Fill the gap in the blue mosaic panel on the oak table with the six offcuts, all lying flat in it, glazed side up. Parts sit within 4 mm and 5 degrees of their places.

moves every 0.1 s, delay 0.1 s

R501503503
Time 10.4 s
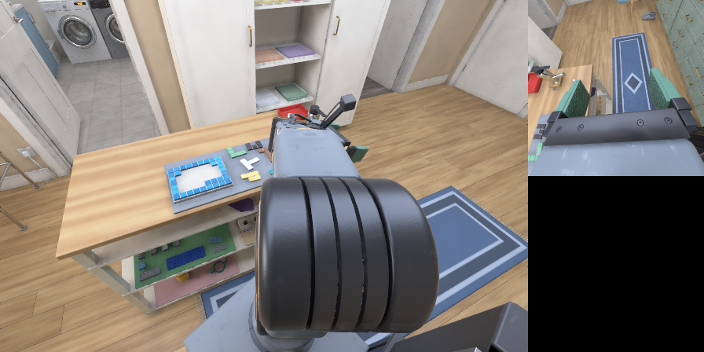C546 R553590366583539540544500410094e511537278

R494499508500500500500
R486504514499499502500
R477509522498498503500
R470512528497497504500
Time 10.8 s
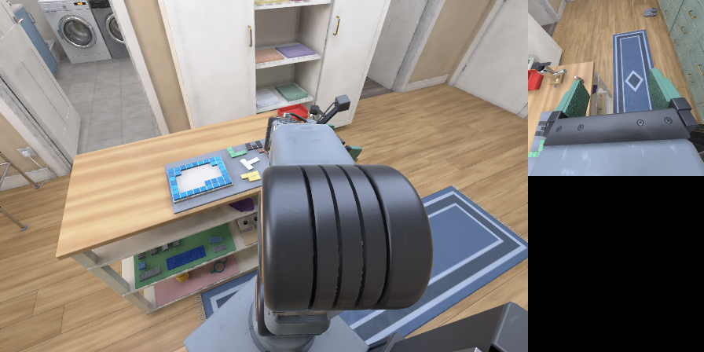C546 R547592370581541541545499411094e512536283

R465514531497497505500
R462515533496496506500
R461515534496496506500
R461516535497496506500
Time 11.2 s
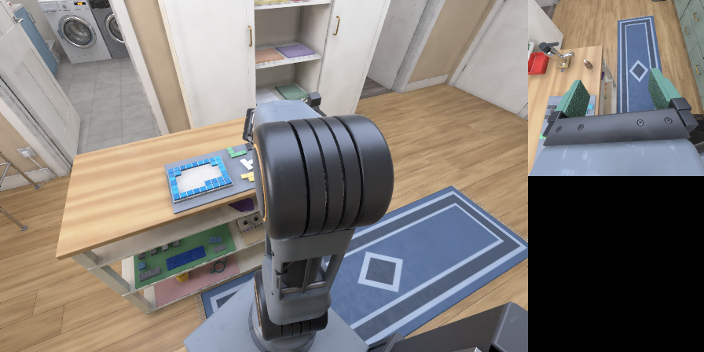C546 R531599383576550542549499413094e510537297

R460516535497496506500
R460515534496496506500
R459516535496496506500
R459516535497496506500
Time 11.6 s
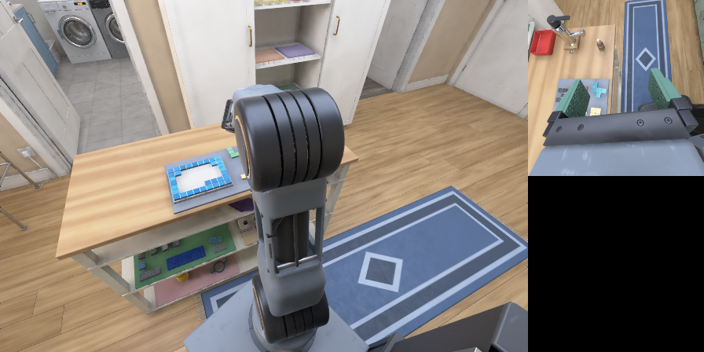C546 R514605397569559543554499416094e504540312

R460516534497496506500
R460518534497496506500
R461521533496496505500
R462525532497496505500
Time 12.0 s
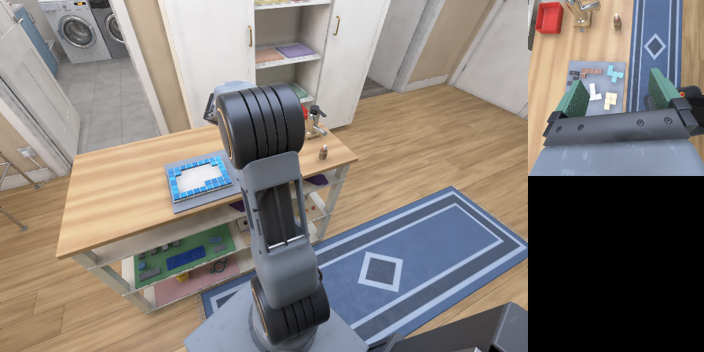C546 R498613410562566543558499419094e497547326

R468528527498497505500
R476530521498498504500
R485526514498498502500
R492520509
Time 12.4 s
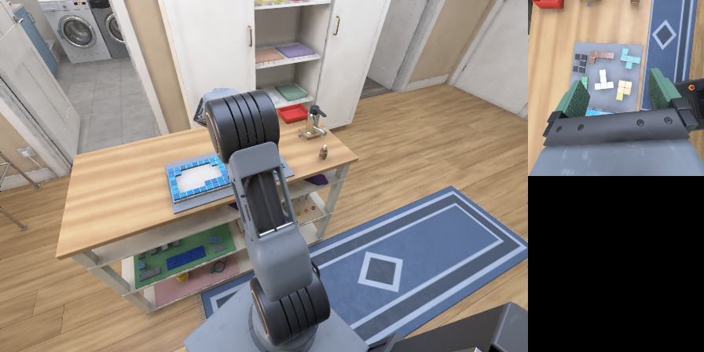C546 R488625418557571543561499421094e491554336

R497513505
hold
hold
hold
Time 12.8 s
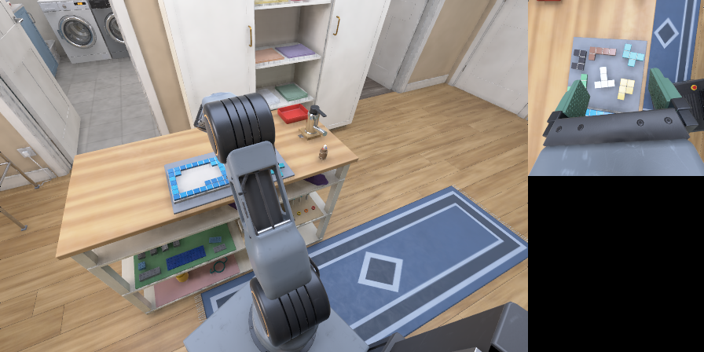C546 R487628419556571543561500421094e490556337

hold
hold
R498502504
R497502506
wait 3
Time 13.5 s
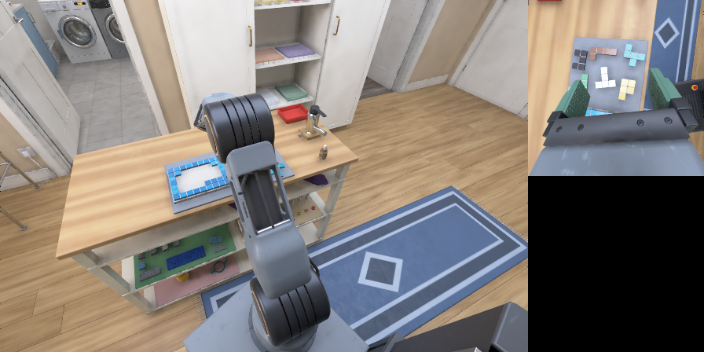C546 R487628419556571543561500421094e490556338

B502500499
B511500492
B526500480
R498503505 B539499469
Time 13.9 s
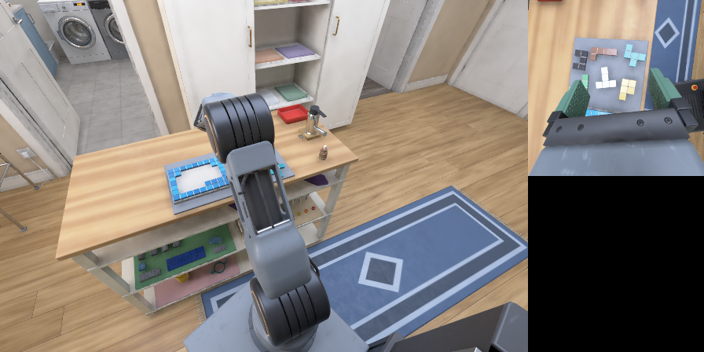C546 R487628420556571543561500421094e489556340

B544498464
B541499467
B532499477
B515500488
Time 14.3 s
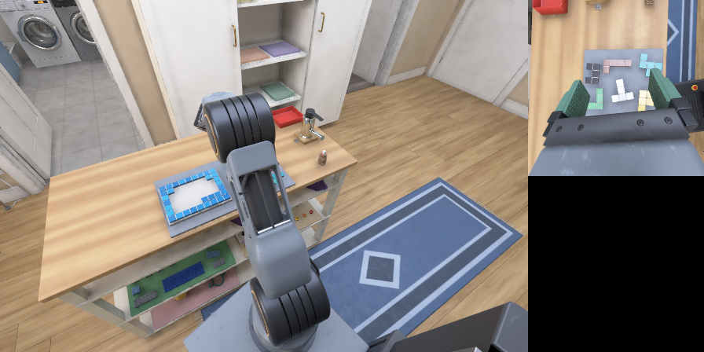C549 R486634411556572541561498421094e488554321

hold
hold
hold
hold
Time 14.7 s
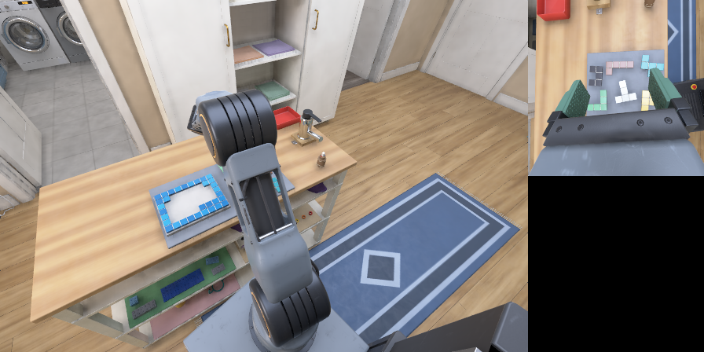C548 R484629409556571543561499421094e488553320

hold
hold
R501502501
hold
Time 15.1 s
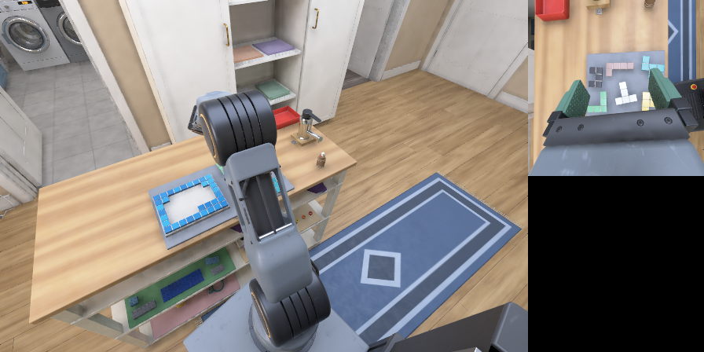C548 R484629409556571543561499421094e488553321

hold
R500510500500499500460
R499520499499498501460
R499530498499498501460
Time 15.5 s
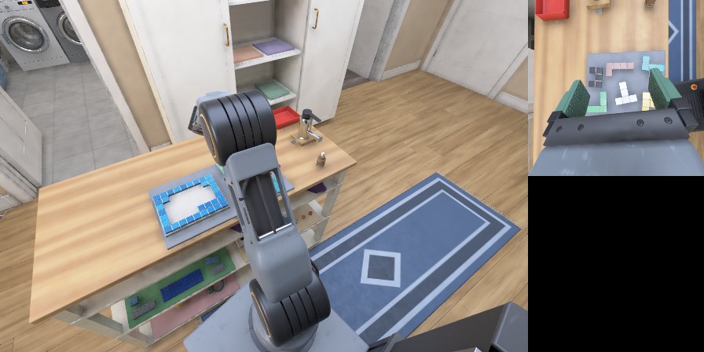C548 R484632409556571543562499422094e488554323

R498537498499497501500
R498541498499497501466
R498542498499497501500
R498538499499497502500
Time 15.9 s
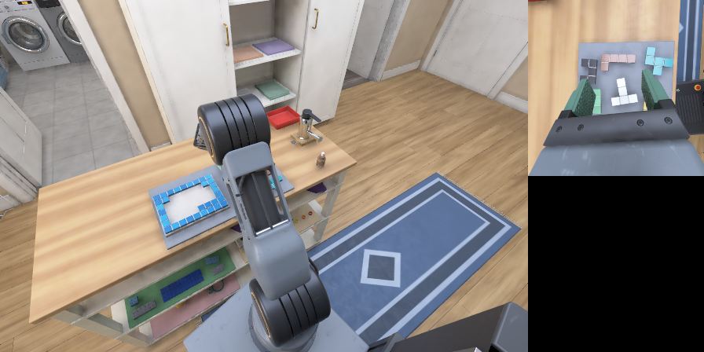C548 R483647408553572544565499424065e485559328

R499533499499497501500
R500524499499498501500
R499516499
R499508499
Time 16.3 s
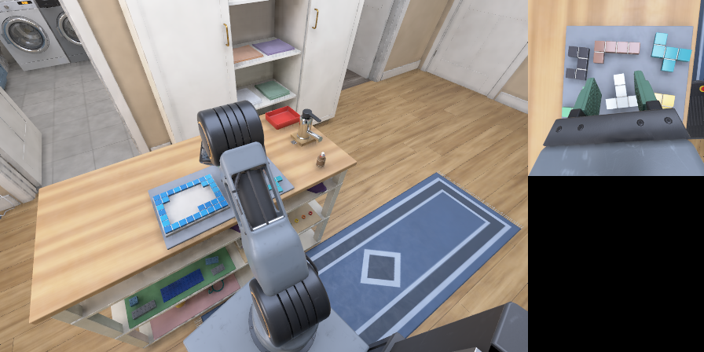C548 R483660408550574545568499426053e483564332

hold
R500501500
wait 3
R501501499
R501501498
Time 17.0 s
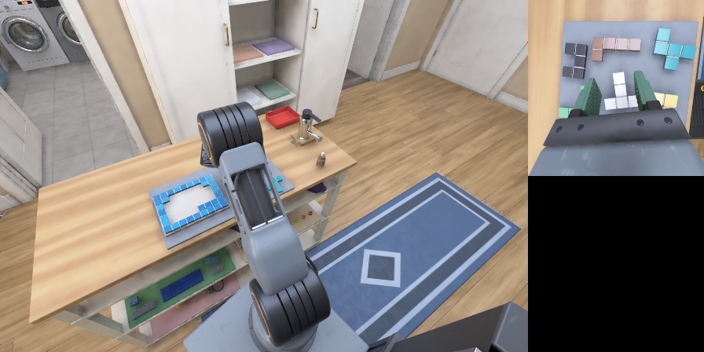C548 R483661408550574545568499426053e483564332

hold
hold
R499506500500500500484
R499511499501500499500
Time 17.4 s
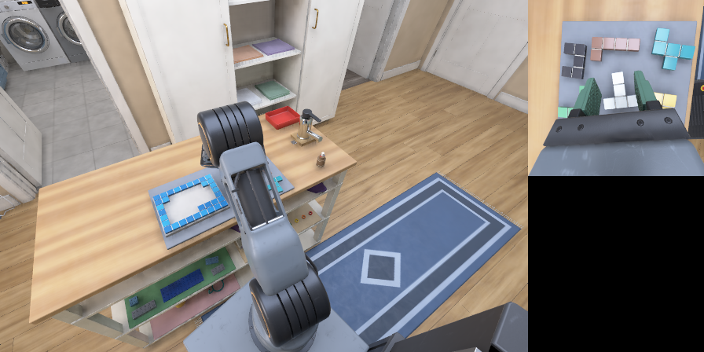C548 R483661407550574545568499426053e483564332

R499517499
R500521499
R500519500
R500513500
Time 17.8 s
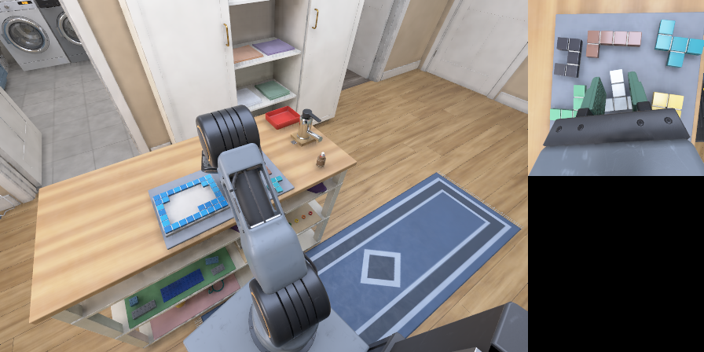C548 R483668407551573546568499426037e481568335

R500508500
R500505500500500500475
hold
R500502500
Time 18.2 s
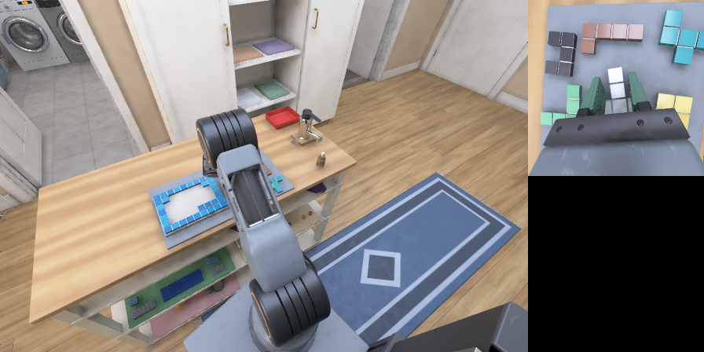C548 R483671407551573546568499426037e481570336

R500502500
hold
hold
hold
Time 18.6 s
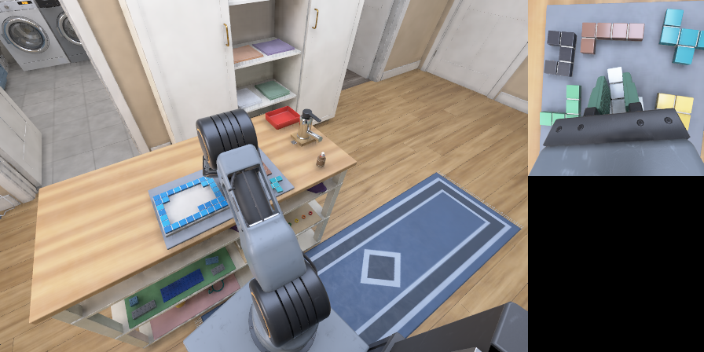C548 R483671407551573546568499426022e481570336

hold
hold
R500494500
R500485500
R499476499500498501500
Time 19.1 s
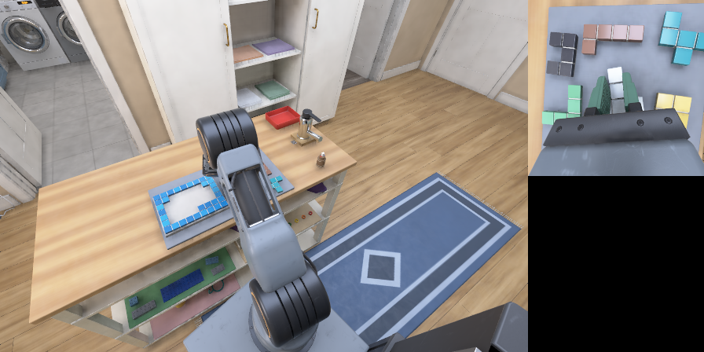C548 R483668407551573546568499426022e481568335

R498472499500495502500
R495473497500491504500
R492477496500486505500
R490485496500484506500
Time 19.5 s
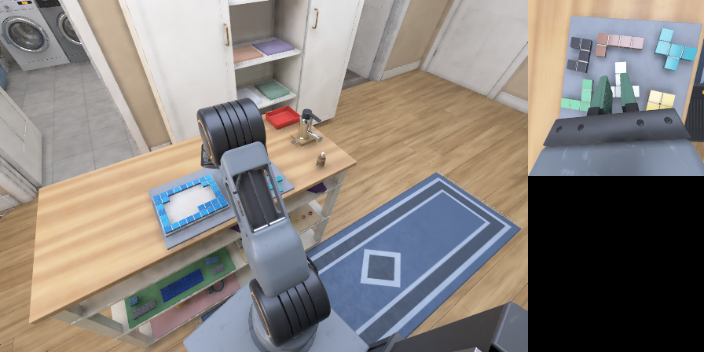C548 R480656406540576552577503436012e486558327

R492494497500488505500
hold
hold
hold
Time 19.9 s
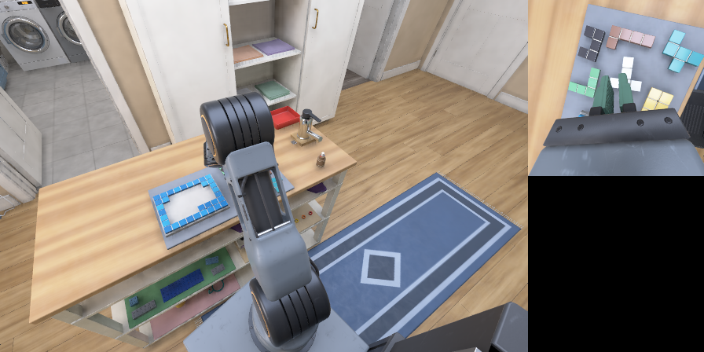C548 R478654405531577556583507445012e488555324

R503503501500503499540
R506504503500507498540
R510506505500511496540
R512507506500512495540
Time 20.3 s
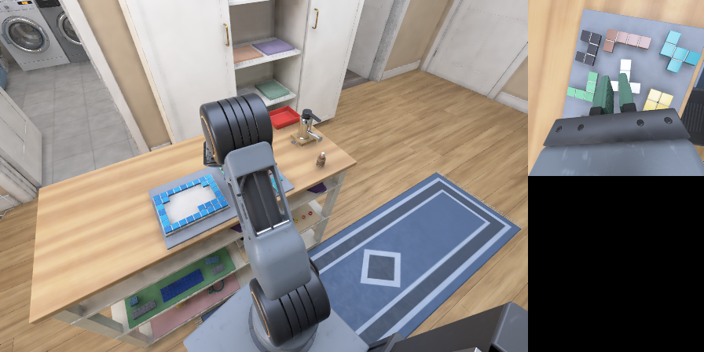C548 R481655406538576552578504437012e486557327

R511509506500512496540
R510509506500511497535
R507510504500508497500
R505511502500505498500
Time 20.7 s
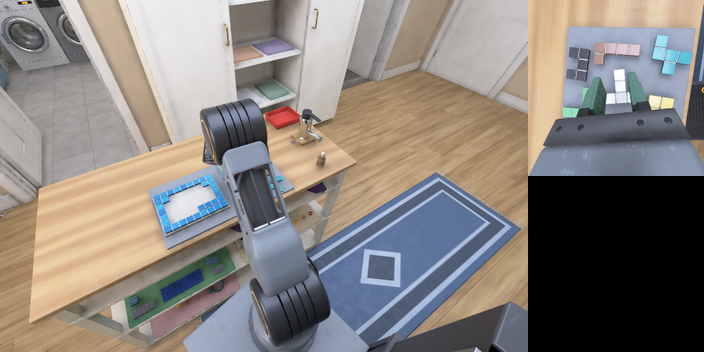C548 R485659409550574545567500426045e485563332

R502508501
hold
hold
R500506500500500500484
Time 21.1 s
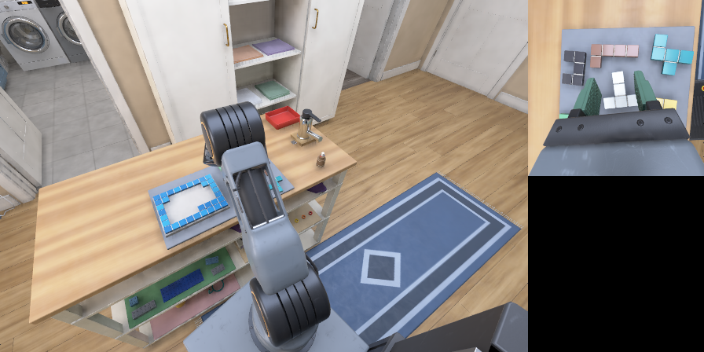C548 R486661409551573544566500425053e484564333

R500511500
R500518500
R500521500
R500519500
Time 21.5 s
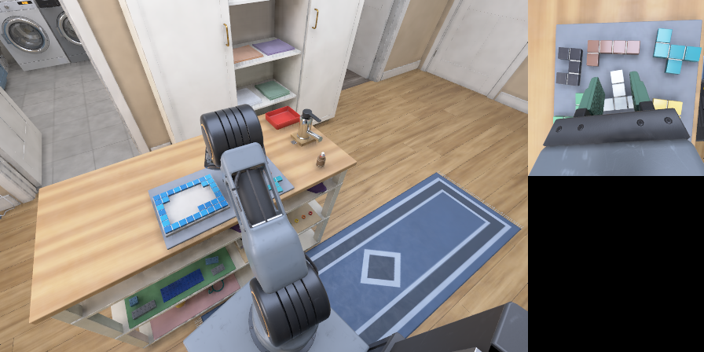C548 R486667409551574544566500424037e483568336

R500513500
R500508500
R500505500500500500475
R500503500
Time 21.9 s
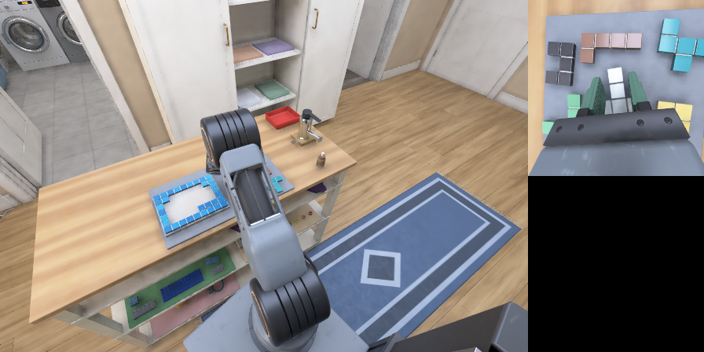C548 R486671409551573544565500424037e482570337

R500502500
hold
hold
hold
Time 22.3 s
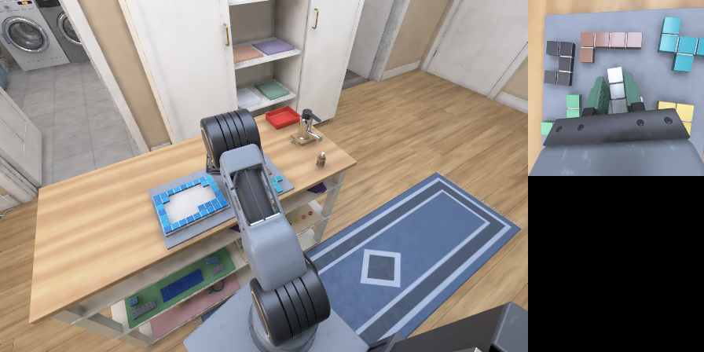C548 R486671409551573544566500424023e482570337

hold
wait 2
R500494500
R499485500
R498476499500498500500
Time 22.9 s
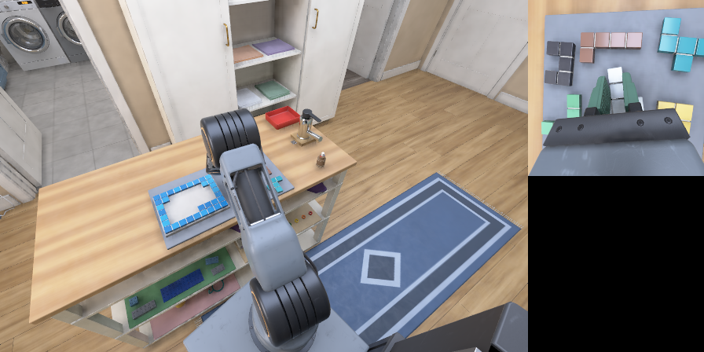C548 R486669409551573544566500425022e483568336

R497472498500496501500
R495474497500491504500
R492478496500486506500
R490486495500484506500
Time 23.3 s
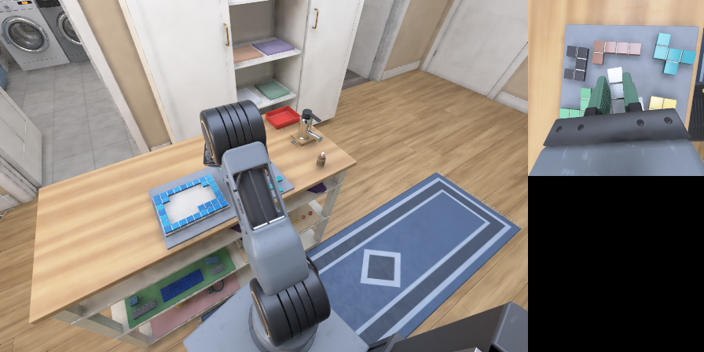C548 R483658408544575549573503432022e487559329

R489492495500483506500
R489495495500482506500
R489496495500483507500
R490498495500486506500
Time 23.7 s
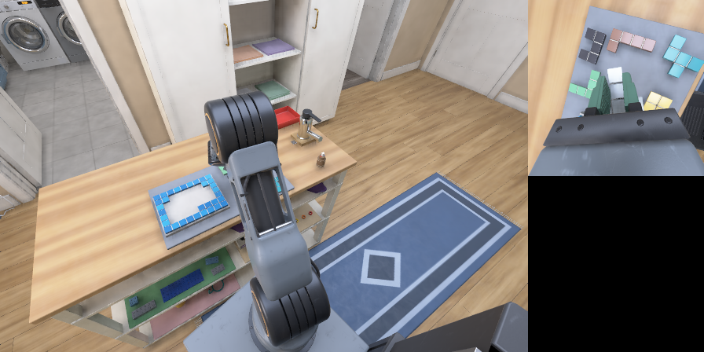C548 R479653406522578558588510453022e490553323

R493499496500489504500
R496500498500493502500
hold
hold
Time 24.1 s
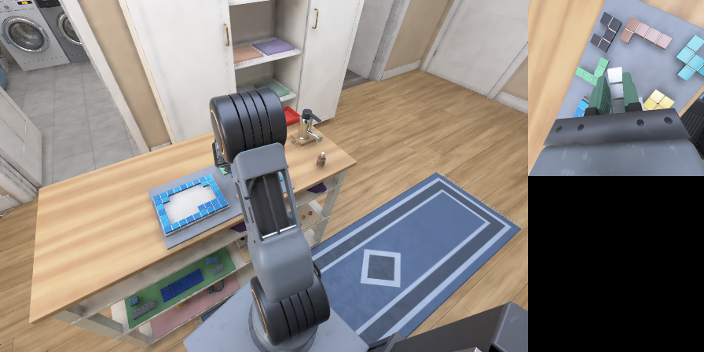C548 R476652405510579560593515465022e492551321

hold
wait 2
R501503499
hold
hold
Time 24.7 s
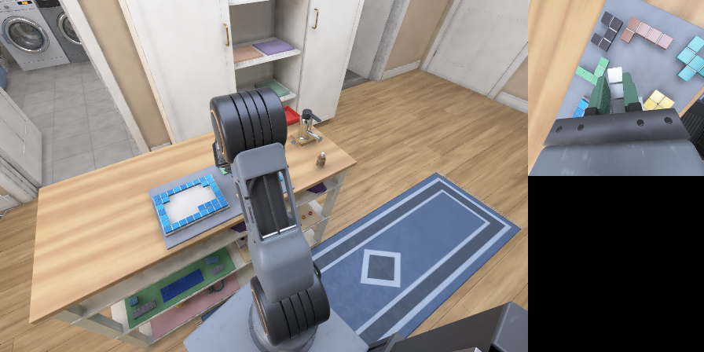C548 R476653405510579560593515465022e492551321

hold
R499502500500499500500
R496502501500494500500
R489502503500485498500
R482501504500475496500
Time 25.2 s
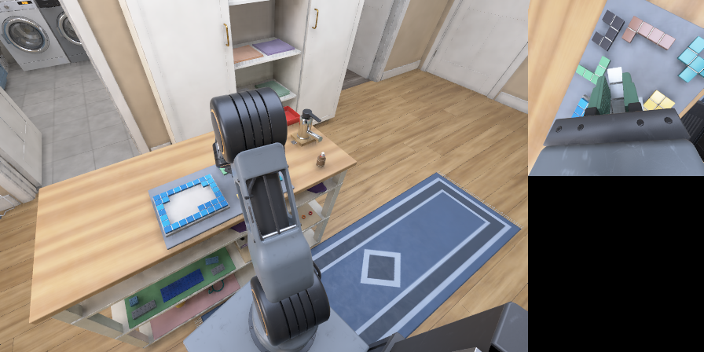C548 R475653405506579561595514472022e492552322

R474501503500465494500
R470501499501457493500
R468501494503451492500
R468502487504447492500
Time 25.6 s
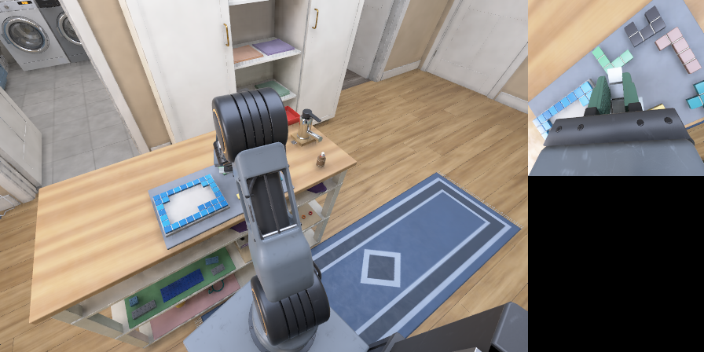C548 R463652406480580557596505527022e493552322

R470502481505445493500
R475502477506447494500
R482501475507452496500
R487500475506458497500
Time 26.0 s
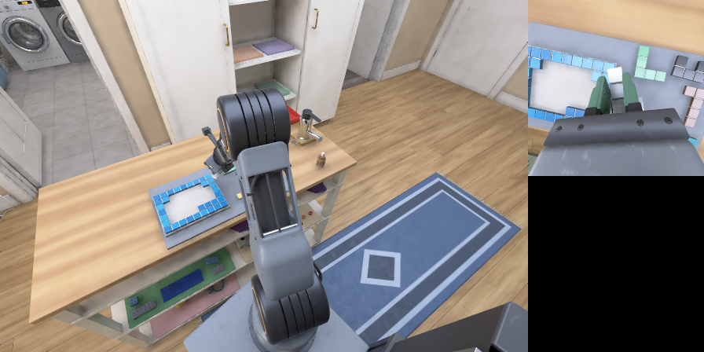C548 R451652398450579536548491587022e494553324

R492500478505466499500
R496501484503475500500
R499501491501486500500
hold
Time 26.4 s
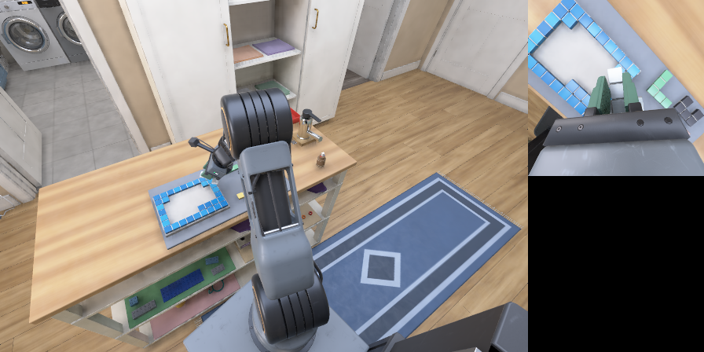C548 R447651390439578516505485599022e495553325

R500501499
hold
hold
R496503498499496500500
R492504496498492501500
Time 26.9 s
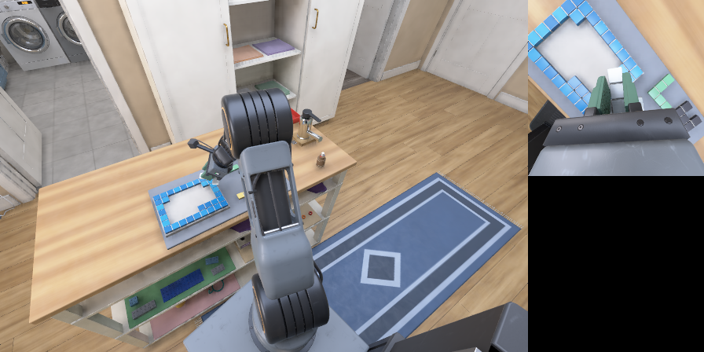C548 R447651390439578514503485599022e495554325

R488506495496489501500
R487506493495486501500
R485507492495483502500
R484507492495482502500
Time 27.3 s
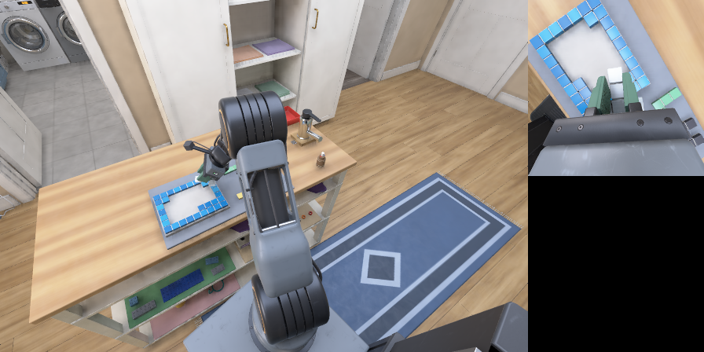C548 R442653387437577497484491598022e492558330

R484509492494483502500
R484510492494483502500
R486512492495485502500
R489514494496488501500
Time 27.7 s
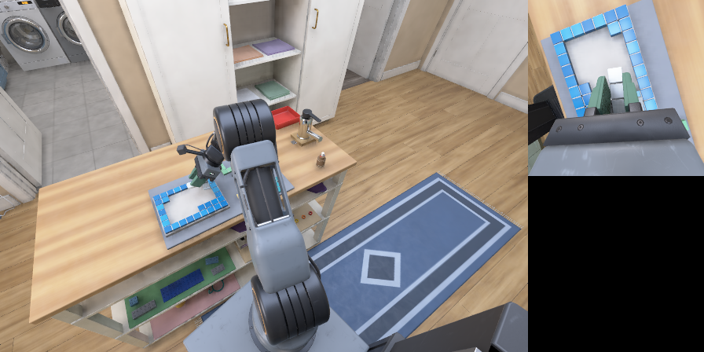C548 R435657383438574474459498591022e487566336

R493516496497491501500
R496515498498495501500
R498510499
hold
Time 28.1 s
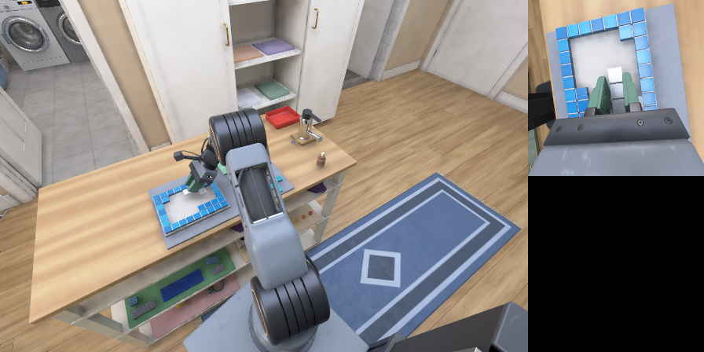C548 R432663382441572464449501586022e485572340

hold
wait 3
R500500500
hold
R500500500
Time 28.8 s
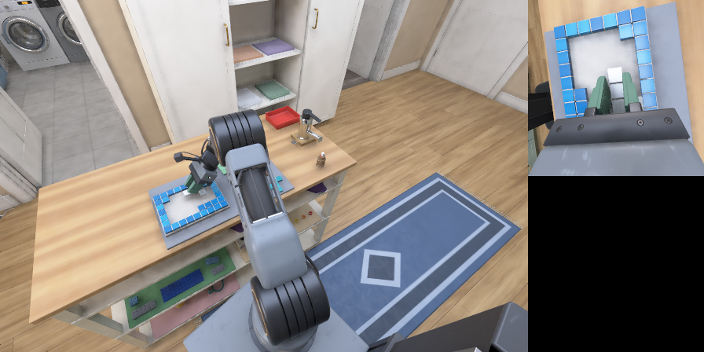C548 R432663382441572465450501586022e485572340

hold
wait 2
R499503500
R499505500
R499506500
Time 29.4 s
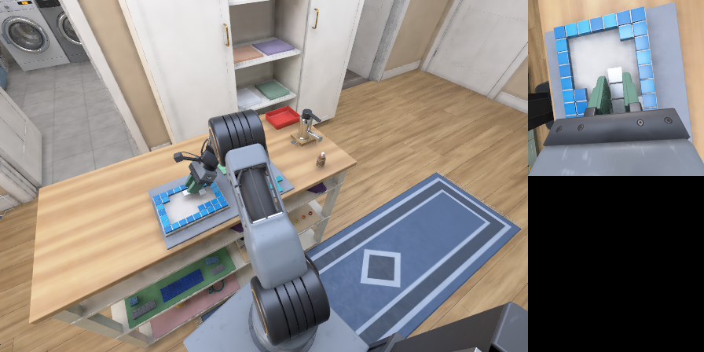C548 R432663382441572465450501586022e485572340

R500506500
R500506500
R500506500500500499500
R500506500
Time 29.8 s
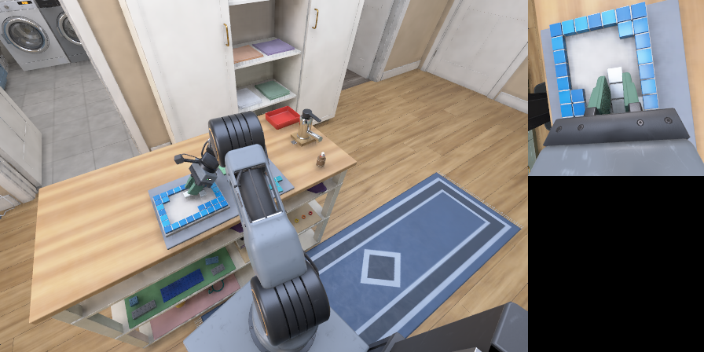C548 R432665382441573465450501586022e484574341

R500506500
R500507500
R500506501
hold
